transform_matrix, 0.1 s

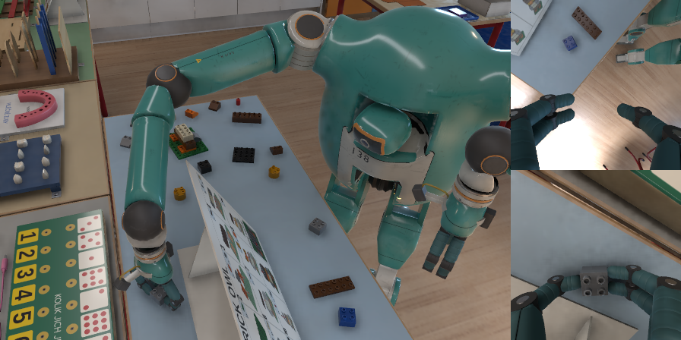R 556 -324 3, 0 1 -100, -24 -97 -1, 31, tips 0 -26 130, 12 22 130, -12 22 130. L 352 161 202, 0 0 -100, -99 13 0, 56, tips 0 37 134, 12 -36 136, -12 -36 136. Base. Camera 937 67 804, -69 -32 -65, -45 89 3
right matrix: 0.971 -0.240 -0.004 0.556 -0.240 -0.971 0.011 -0.324 -0.006 -0.010 -1.000 0.003; gripper: 0.031; thumb: 0.000 -0.026 0.130; index: 0.012 0.022 0.130; middle: -0.012 0.022 0.130
left matrix: -0.126 -0.992 -0.001 0.352 -0.992 0.126 -0.003 0.161 0.003 0.001 -1.000 0.202; gripper: 0.056; thumb: 0.000 0.037 0.134; index: 0.012 -0.036 0.136; middle: -0.012 -0.036 0.136
base: 0.000 0.000 0.000

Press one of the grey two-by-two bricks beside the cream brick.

right matrix: 0.971 -0.241 -0.003 0.556 -0.240 -0.971 0.011 -0.324 -0.006 -0.010 -1.000 0.003; gripper: 0.013; thumb: 0.000 -0.024 0.129; index: 0.012 0.019 0.130; middle: -0.012 0.019 0.130
